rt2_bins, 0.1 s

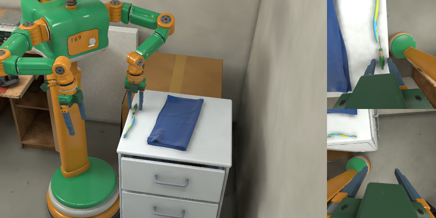R 398 -181 139, 15 8 -99, 57 -82 2, 80. L 298 131 16, 0 0 -100, -71 -71 0, 34. Camera 1428 -646 1085, -61 50 -62, 61 79 5

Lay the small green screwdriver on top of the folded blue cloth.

0 128 128 128 128 128 128 1 128 128 128 128 128 128 146
